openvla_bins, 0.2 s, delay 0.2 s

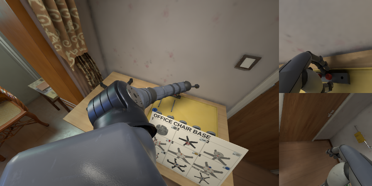R 490 342 14, 0 67 74, 95 -23 21, 96, tips 15 -12 123, 21 106 124, 4 106 125, -13 107 122, -28 104 102. L 321 6 926, 0 67 74, 8 74 -67, 28, tips 15 -25 124, 23 -68 125, 7 -68 125, -10 -40 66, -21 -39 60. Base. Head 72 48. Camera 736, 0 -67 -74

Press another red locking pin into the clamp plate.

128 128 128 128 128 128 255 128 128 128 128 128 128 128 128 128 128 128 128 128 128 128 128 128 128 128 128 128 53 129 124 128 128 130 129 128 132 128 128 128 128 128 128 128 128 128 128 128 128
